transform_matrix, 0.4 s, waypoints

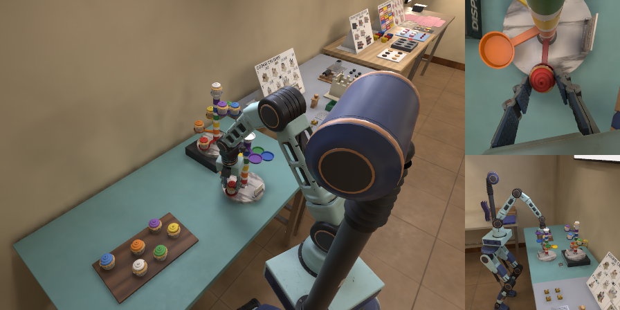R 509 54 89, 13 -15 -98, -76 -65 0, 46. Base. Camera -244 498 996, 66 -39 -64, -48 -88 4
matrix: 0.635 -0.761 0.129 0.509 -0.746 -0.648 -0.154 0.054 0.201 0.002 -0.980 0.089; gripper: 0.046
base: 0.000 0.000 0.000

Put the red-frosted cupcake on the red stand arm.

matrix: 0.635 -0.761 0.130 0.509 -0.746 -0.648 -0.154 0.054 0.201 0.001 -0.980 0.082; gripper: 0.066
